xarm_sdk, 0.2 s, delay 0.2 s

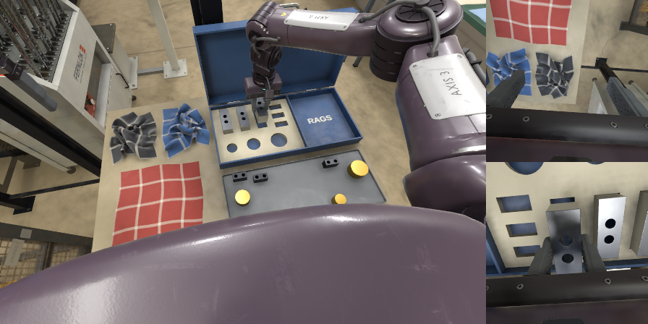R 596 -171 80, 0 0 -100, -1 100 0, 35. L 445 344 355, 0 0 -100, 0 100 0, 110. Base. Head -11 63. Camera 120 -11 636, 44 -9 -89, -20 -98 0
right.set_servo_cartesian([595.6, -170.5, 79.6, -179.9, -0.1, -179.4])
right.set_gripper_position(269)
left.set_servo_cartesian([445.4, 344.0, 355.0, -179.9, -0.1, 180.0])
left.set_gripper_position(850)
base.move(0.0, 0.0, 0.0)
head.move(-11.4, 63.1)

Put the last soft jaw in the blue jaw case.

right.set_servo_cartesian([595.2, -171.0, 61.6, -179.9, 0.1, -179.3])
right.set_gripper_position(0)
left.set_servo_cartesian([444.4, 343.3, 355.5, -180.0, -0.1, 180.0])
head.move(-11.4, 63.0)
